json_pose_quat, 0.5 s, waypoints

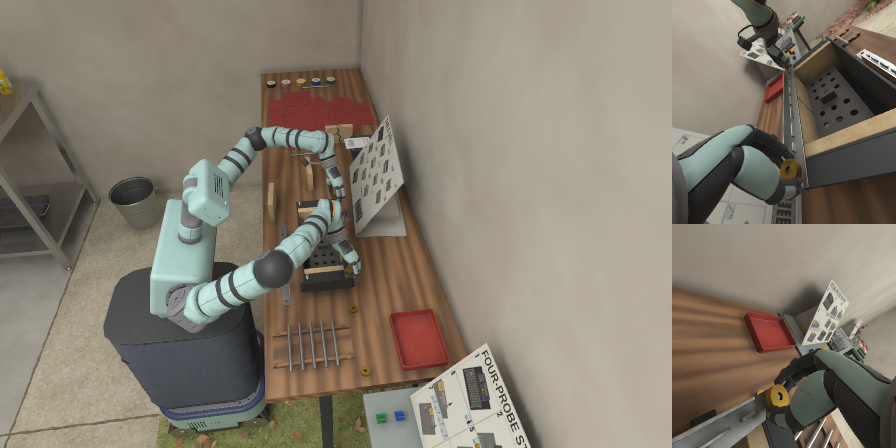R 577 -109 996, 0 0 -100, 47 -88 0, 23, tips 9 21 104, 20 57 105, 6 56 104. L 574 230 996, 0 0 -100, -47 89 0, 22, tips 15 -22 104, 20 -57 105, 5 -57 105. Base. Camera 432 -904 2026, 9 69 -72, 99 -13 0
{"right": {"position": [0.577, -0.109, 0.996], "rotation": [0.001, -0.971, -0.240, -0.001], "gripper": 0.023, "thumb": [0.009, 0.021, 0.104], "index": [0.020, 0.057, 0.105], "middle": [0.006, 0.056, 0.104]}, "left": {"position": [0.574, 0.230, 0.996], "rotation": [0.001, 0.240, -0.971, 0.001], "gripper": 0.022, "thumb": [0.015, -0.022, 0.104], "index": [0.020, -0.057, 0.105], "middle": [0.005, -0.057, 0.105]}, "base": [0.000, 0.000, 0.000]}

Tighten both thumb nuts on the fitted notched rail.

{"right": {"position": [0.575, -0.110, 0.996], "rotation": [0.000, -0.760, -0.650, 0.004], "gripper": 0.026, "thumb": [0.011, 0.020, 0.104], "index": [0.020, 0.058, 0.105], "middle": [0.006, 0.058, 0.104]}, "left": {"position": [0.573, 0.229, 0.996], "rotation": [0.003, 0.652, -0.758, -0.002], "gripper": 0.028, "thumb": [0.014, -0.019, 0.104], "index": [0.020, -0.060, 0.105], "middle": [0.005, -0.060, 0.105]}}
